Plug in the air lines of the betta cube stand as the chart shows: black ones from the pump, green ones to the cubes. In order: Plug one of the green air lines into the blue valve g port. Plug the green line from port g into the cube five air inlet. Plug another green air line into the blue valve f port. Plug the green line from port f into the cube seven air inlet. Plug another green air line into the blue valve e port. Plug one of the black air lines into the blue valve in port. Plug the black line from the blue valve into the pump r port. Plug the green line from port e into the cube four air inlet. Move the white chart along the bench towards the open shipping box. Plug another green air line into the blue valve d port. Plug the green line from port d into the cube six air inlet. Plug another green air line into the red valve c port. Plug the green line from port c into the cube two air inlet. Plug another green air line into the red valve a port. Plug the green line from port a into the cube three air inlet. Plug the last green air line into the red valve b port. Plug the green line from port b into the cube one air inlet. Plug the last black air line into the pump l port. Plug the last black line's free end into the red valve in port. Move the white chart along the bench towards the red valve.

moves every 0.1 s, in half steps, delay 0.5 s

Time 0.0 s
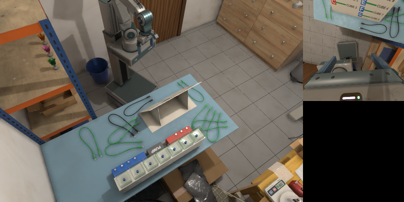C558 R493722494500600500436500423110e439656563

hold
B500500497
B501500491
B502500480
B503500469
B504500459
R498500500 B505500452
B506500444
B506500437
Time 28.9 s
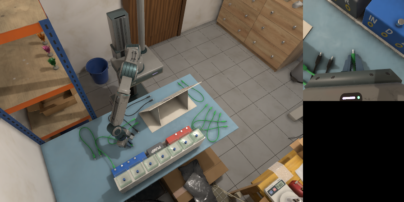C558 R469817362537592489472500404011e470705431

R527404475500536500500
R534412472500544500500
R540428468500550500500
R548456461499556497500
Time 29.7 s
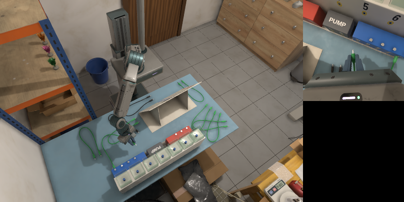C558 R477790356530592477439500421011e482690441

R528514456e523542480
R518512467
R515508478
hold
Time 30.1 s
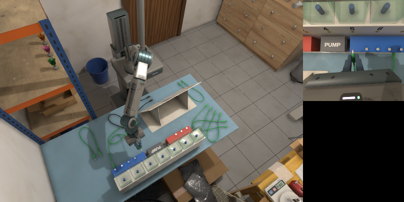C558 R487789346522592467416500446011e492693441

R501500498
R502500501
R502500501
hold
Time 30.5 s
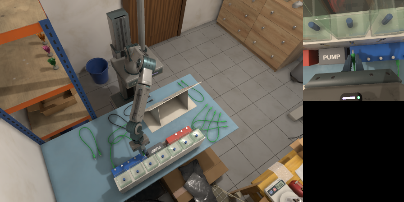C558 R492791339521592465414500449011e495700437

hold
R503498495
R505498489
R508500484
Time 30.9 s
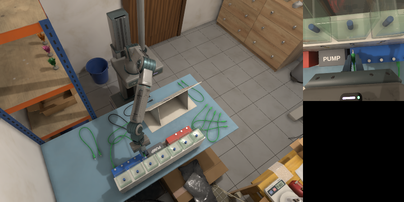C558 R492791339521591465414500449011e495701437

R508500484
R510500485
R510500485
R512498484
R513498482
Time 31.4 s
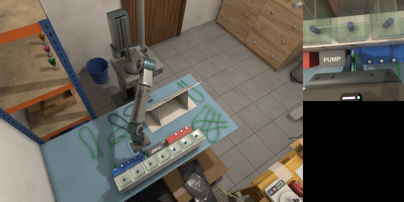C558 R493791337521592465414500448011e496702436

R510498483
R510500483
hold
R505500494
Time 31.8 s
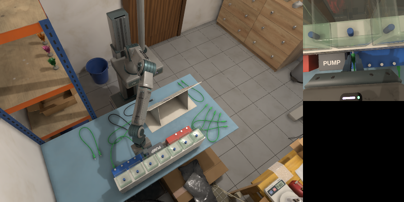C558 R494791334520592466414500449011e496706434

R504500497
R502500501
R501498503
R499498502
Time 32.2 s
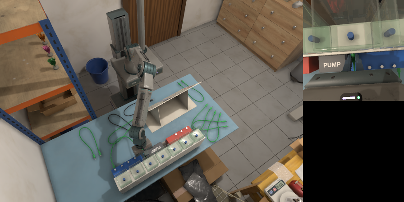C558 R495791333520592467414500448011e496707434

hold
hold
R499498502500500500510
R499498502500500500509
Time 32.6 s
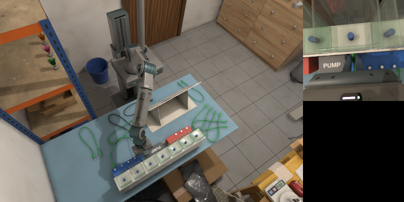C558 R495791333520592465414500449011e496706434

hold
hold
hold
hold
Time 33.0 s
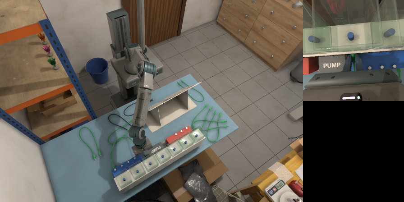C558 R495791333521592465414500449019e496706434

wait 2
R499494502
R493484505
R477472511
R455466516
R424470519500498500500
R397482521500496500500
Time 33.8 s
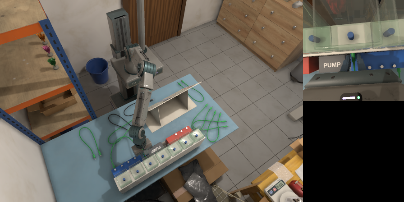C558 R495791333521592465414500449020e496705434

R381502520e442484496
R377518521500498500500e438496490
R376530522500496500500e434506486
R374534522e430514484
